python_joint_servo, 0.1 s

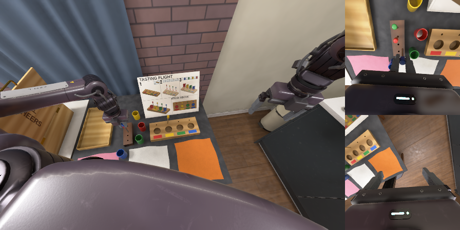R joints -29 135 37 114 -71 34 146, 437 -264 406, 0 0 -100, 0 -100 0, 110. L joints 90 82 -110 118 -72 -9 -35, 355 367 176, 0 0 -100, 36 -93 0, 15. Torso joints 855. Base. Camera 122 19 754, 53 14 -83, 25 -97 0
right.servo_j([-0.504, 2.362, 0.651, 1.996, -1.240, 0.598, 2.549])
right.gripper.move(0.110)
left.servo_j([1.579, 1.439, -1.926, 2.051, -1.258, -0.163, -0.618])
left.gripper.move(0.015)
torso.move(0.855)
base.move(0.000, 0.000, 0.000)

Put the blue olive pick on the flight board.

right.servo_j([-0.505, 2.362, 0.651, 1.996, -1.239, 0.597, 2.549])
left.servo_j([1.629, 1.346, -1.966, 2.063, -1.265, -0.151, -0.514])
left.gripper.move(0.009)
